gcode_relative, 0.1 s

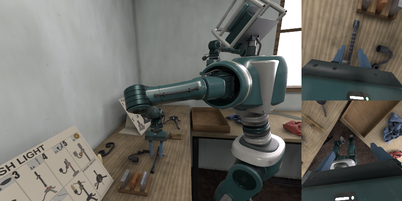R 294 -194 376, 0 0 -100, 0 -100 0, 110. L 305 351 40, -21 29 -94, 81 59 0, 40. Base. Camera -197 761 498, 76 -60 -25, -64 -77 -7

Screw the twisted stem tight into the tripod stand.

T2 G91 G1 X-0.3 Y0.1 Z-5.7
